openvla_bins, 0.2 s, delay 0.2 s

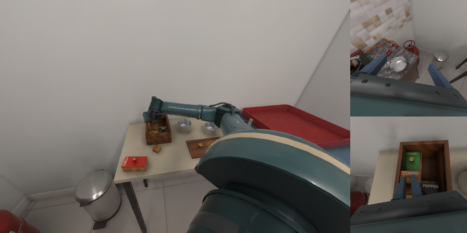R -140 30 729, -26 36 90, 91 -22 35, 14. L -459 176 -117, -73 18 66, 67 0 74, 110. Base. Head -50 31. Camera 495, 0 -86 -51

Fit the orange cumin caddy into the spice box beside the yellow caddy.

128 131 130 128 128 128 0 128 128 128 128 128 128 255 128 128 128 128 128
